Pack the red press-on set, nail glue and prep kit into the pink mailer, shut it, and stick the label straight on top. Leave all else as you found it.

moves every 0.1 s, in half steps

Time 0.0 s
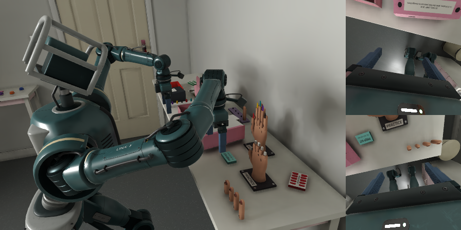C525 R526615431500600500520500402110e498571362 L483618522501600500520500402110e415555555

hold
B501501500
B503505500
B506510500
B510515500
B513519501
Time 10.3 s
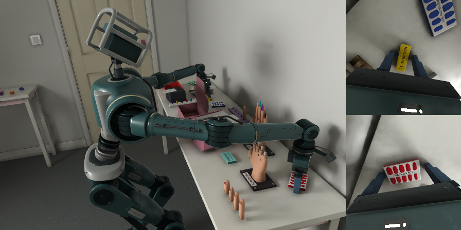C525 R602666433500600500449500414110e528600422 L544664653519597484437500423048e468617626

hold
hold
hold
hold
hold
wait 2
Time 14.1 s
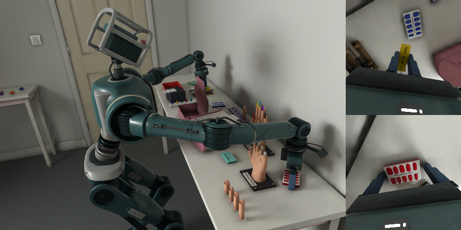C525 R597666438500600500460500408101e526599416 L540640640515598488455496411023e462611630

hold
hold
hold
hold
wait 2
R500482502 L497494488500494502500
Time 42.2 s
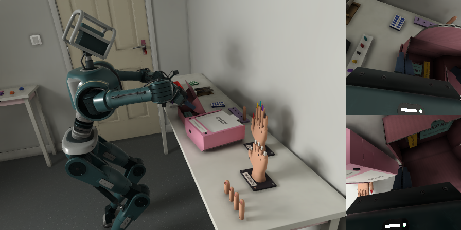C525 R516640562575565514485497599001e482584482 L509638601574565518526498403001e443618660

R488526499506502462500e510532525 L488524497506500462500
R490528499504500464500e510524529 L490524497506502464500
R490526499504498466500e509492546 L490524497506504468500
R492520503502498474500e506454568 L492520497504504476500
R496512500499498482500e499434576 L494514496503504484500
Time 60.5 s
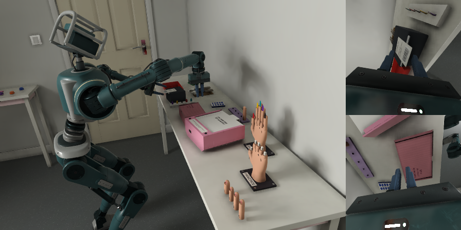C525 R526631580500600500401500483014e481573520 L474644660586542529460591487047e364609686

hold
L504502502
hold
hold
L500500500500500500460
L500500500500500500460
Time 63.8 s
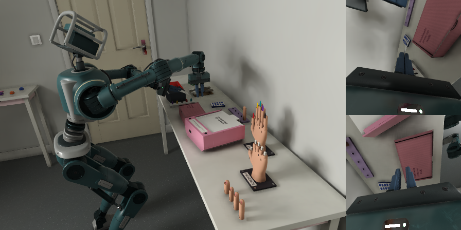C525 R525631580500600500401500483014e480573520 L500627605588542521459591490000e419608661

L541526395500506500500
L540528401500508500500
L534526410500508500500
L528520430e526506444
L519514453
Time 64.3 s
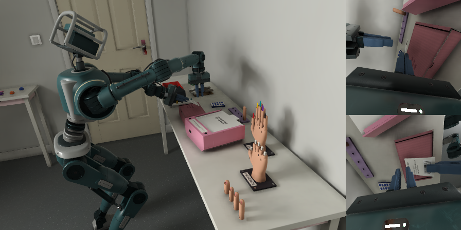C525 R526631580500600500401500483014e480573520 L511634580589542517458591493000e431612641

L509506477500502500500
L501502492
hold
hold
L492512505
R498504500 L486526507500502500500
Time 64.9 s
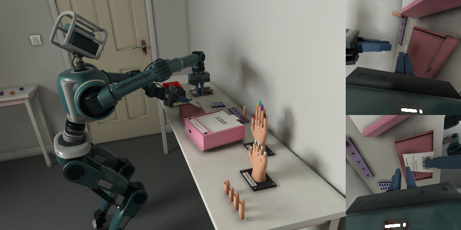C525 R526631580500600500401500483014e480573520 L511635578589543516458591493000e432612638

R492520501 L488532507
R486540501 L496532502
R480562501 L500530500
R476574504500498500500 L500528500
R480570501 L500526500
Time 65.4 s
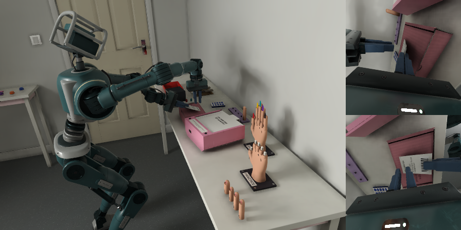C525 R521642581500600500402500482014e482576517 L509643579589543515458591493000e431617639

R492552501 L500524500
R498536500 L500516500
R500524502
R500514500
hold
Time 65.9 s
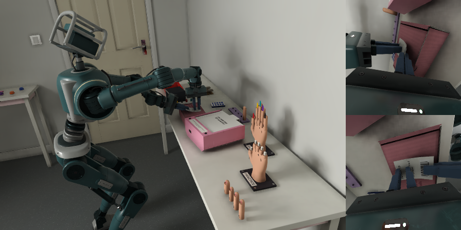C525 R520650581500600500402500482014e483580517 L509646579589543515458590493000e430619639

R500510500
hold
L500498500500500498508
hold
L498500500
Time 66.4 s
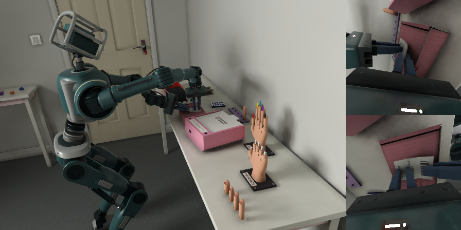C525 R520650581500600500402500482014e483580517 L509646579590542515459591493007e430619639

hold
hold
L494496500
L486490499
L476482498
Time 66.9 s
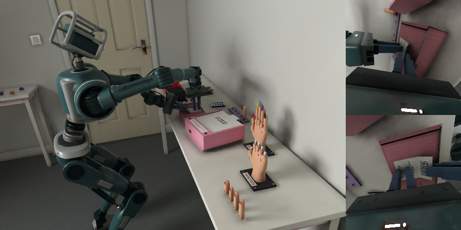C525 R520650581501600500402501482014e483580517 L508645579590542515459591493007e430618640

R498506500 L468478494e501486508
R494492498 L462468494
R486480497 L464462494
R462478494 L472464496
R443488492e496470472 L480474497
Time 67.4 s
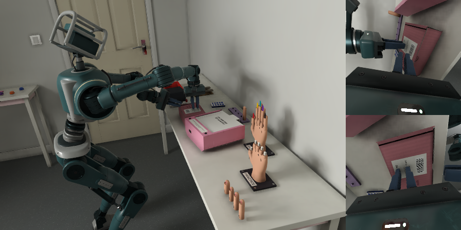C525 R517648580500600500402500482014e483577514 L499637577590542515459591493007e430615641

R453508491 L490488499
R476520496
R492526499
R498522500
R498512500500500498500
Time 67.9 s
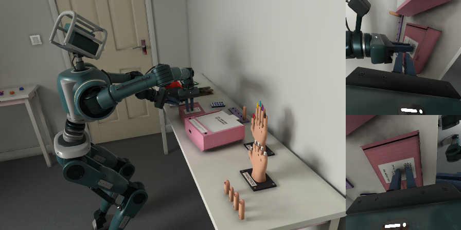C525 R510651579501600500402501482014e483576511 L498635577590542515459591493007e430614641

R498512500500500496500 L500500500
R500512500503500488500
R498510500505500482500
R500512500503500484500
R500510500499500492500
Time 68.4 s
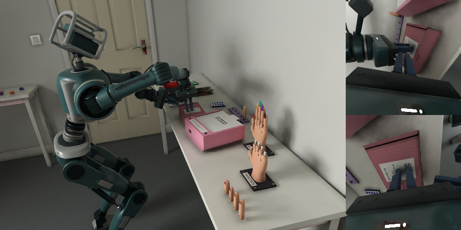C525 R510650579512599503402512482014e482573509 L497635577590542515459591493007e430614641

R500500500
R500486500500500502500
R500474500500500504500
R500470500500500504500
R500482500
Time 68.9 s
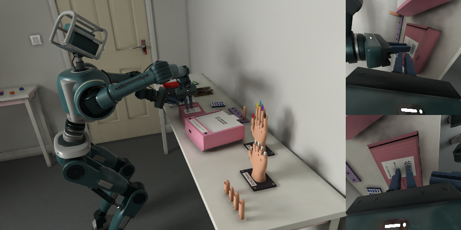C525 R510646579511599502402511482014e481571508 L497635577590542515459591493007e430614641

R500494500
hold
hold
R500486500498500504531 L500486500500500500538
R502468496499500508500 L500468500
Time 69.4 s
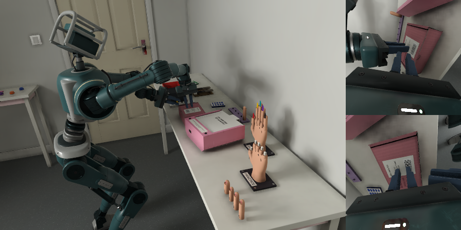C525 R510644579509600501402509482021e481571508 L498633577590542515459591493017e430614641

R503452482499500510500 L500450500
R506446466499500510500 L500446500
R509448455499500508500e492478466 L500452500
R509456453499500508500 L500464500
R507466459 L500480500
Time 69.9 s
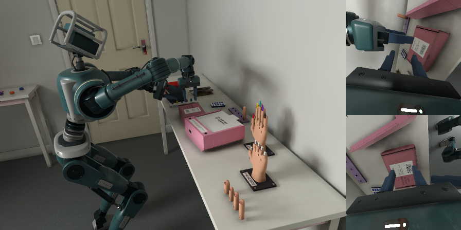C525 R512631569501600500402501482045e480567502 L497622577590542515459591493045e432608641

R506478472
R503490486500500502500
hold
R500500500
hold
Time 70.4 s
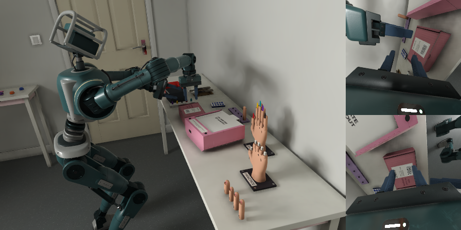C525 R512629567500600500402500482045e479566499 L498621577590542515459591493045e432608641

hold
hold
hold
hold
hold
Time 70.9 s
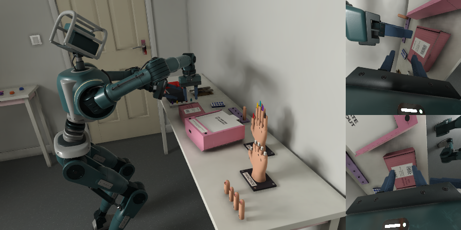C525 R512629567500600500402500482045e479566499 L498621577590542515459591493045e432608641

done
